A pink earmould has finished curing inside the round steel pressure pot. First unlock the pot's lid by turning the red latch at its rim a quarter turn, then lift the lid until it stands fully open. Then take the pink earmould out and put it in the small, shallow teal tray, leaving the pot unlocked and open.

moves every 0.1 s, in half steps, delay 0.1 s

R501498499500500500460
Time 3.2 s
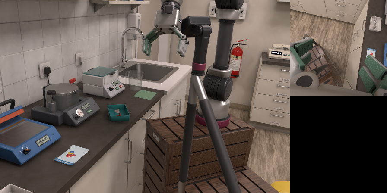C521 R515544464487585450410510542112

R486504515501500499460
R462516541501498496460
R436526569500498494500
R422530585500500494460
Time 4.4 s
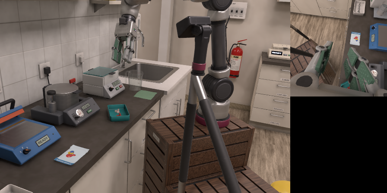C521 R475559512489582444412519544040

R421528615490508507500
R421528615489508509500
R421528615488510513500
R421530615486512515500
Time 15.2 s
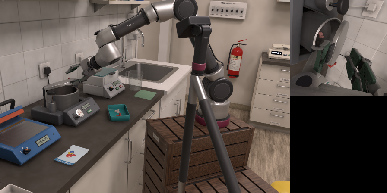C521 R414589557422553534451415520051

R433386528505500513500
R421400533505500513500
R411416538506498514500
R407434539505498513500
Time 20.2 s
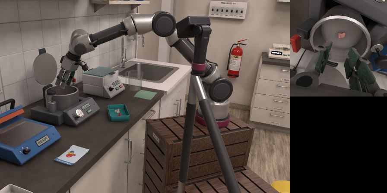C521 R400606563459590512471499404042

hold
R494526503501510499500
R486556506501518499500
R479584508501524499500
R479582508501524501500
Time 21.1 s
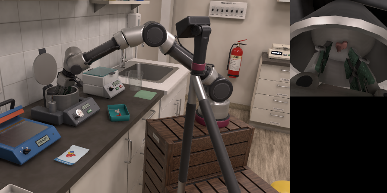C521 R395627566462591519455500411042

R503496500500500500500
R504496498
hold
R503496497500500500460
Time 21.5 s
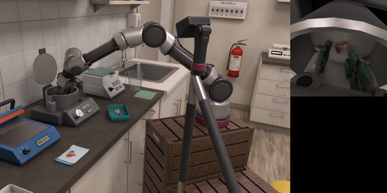C521 R395628566462591519455500411042

R501496499500500500460
R501496499500500500460
R503496500500500500460
hold
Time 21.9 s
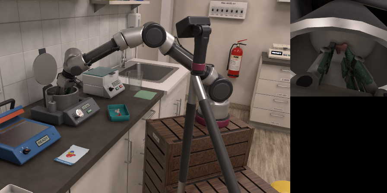C521 R395628566462591519455500411026

hold
R504478498502502504500
R506448497505508510500
R518414495506512514500
R535394494508516512500
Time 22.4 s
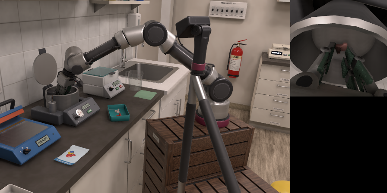C521 R395622565460589522452500412027

R559388492507520510500
R580398487506524505500
R601420482506528503500
R618444481506530500500
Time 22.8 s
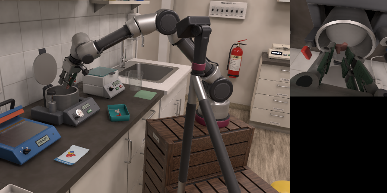C521 R405604564457585530442499419027

R626466478507532498500
R632486477508534497500
R633506476510536498500
R632522477510536498500
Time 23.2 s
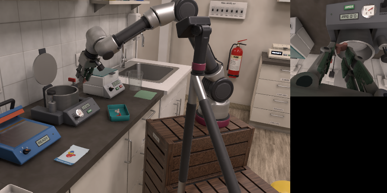C521 R429596560464583542426502433027

R629538477511536500500
R624552478513536501500
R615564478514534502500
R607574481514532505500
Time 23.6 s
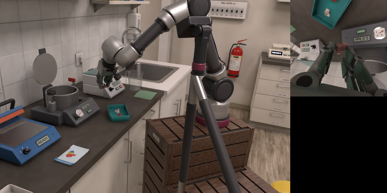C521 R454603556475579556412505453027

R591578483514528508500
R574574487512526514500
R549554491508520512500
hold
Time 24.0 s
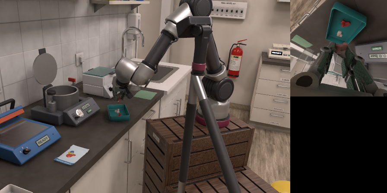C521 R472618553482572567404503471027

R507504498500504500500
R503498500500502500500
hold
hold
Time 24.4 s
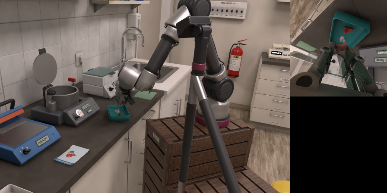C521 R475622553483571569403500476027

R495504520500512500500
R488514543500522500500
R483538557500532500500
R487556553500532500500
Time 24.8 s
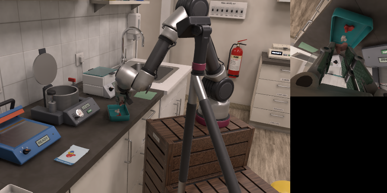C521 R473623557488571570401500484027

R492564536500522500500
R498558517
R501546501
R504532498
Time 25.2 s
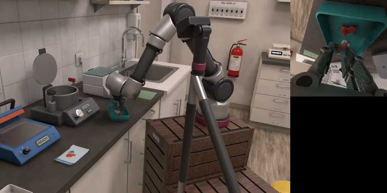C521 R471635565500571571400500499027

R504516498
hold
hold
hold
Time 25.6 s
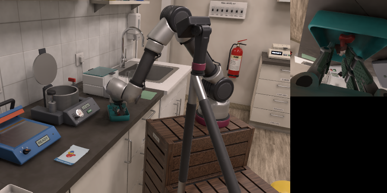C521 R471640565499571571400500499027

R501496499500500500510
R501496499500500500509
hold
hold
hold
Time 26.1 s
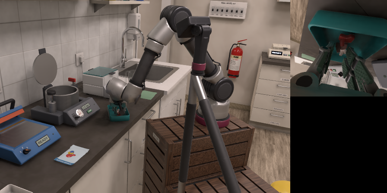C521 R471640565499571570400500499036

hold
R503484497
R503460494
R502432486501500501500
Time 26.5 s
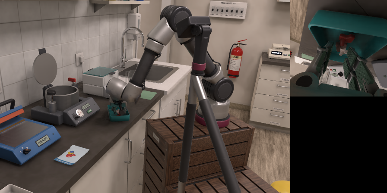C521 R471639564499571570400500499036

R502412472506500503500
R502406453507498504500
R502412436509498502500
R503428432508498500500
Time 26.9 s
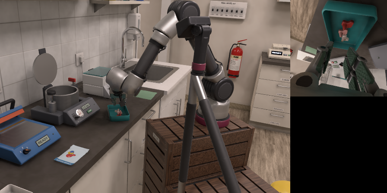C521 R471624559498569572400499498036

R500446435508500500500
R501464452507502498500
R502482474
hold
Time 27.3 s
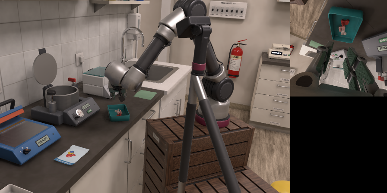C521 R471613547497566575400499497036

hold
hold
hold
hold
